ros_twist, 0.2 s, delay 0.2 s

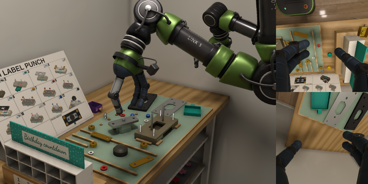R 343 -310 205, 38 -10 -92, 79 54 28, 81, tips 0 -50 146, 12 48 147, -12 48 147. L 329 328 266, 0 0 -100, 17 98 0, 49, tips 0 34 145, 12 -33 147, -12 -33 147. Base. Camera -110 1019 630, 48 -80 -37, -85 -52 2

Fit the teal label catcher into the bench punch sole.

right_twist: {linear: {x: 0.013, y: 0.013, z: -0.053}, angular: {x: 0.72, y: -0.25, z: -1.55}}
right_gripper: {position: 0.082}
right_thumb: {thumb_x: 0.000, thumb_y: 0.000, thumb_z: 0.000}
right_index: {index_x: 0.000, index_y: 0.000, index_z: 0.000}
right_middle: {middle_x: 0.000, middle_y: 0.000, middle_z: 0.000}
left_twist: {linear: {x: 0.000, y: 0.000, z: 0.000}, angular: {x: 0.00, y: 0.00, z: 0.00}}
left_gripper: {position: 0.050}
left_thumb: {thumb_x: 0.000, thumb_y: 0.000, thumb_z: 0.000}
left_index: {index_x: 0.000, index_y: 0.000, index_z: 0.000}
left_middle: {middle_x: 0.000, middle_y: 0.000, middle_z: 0.000}
cmd_vel: {linear: {x: 0.000, y: 0.000}, angular: {z: 0.00}}
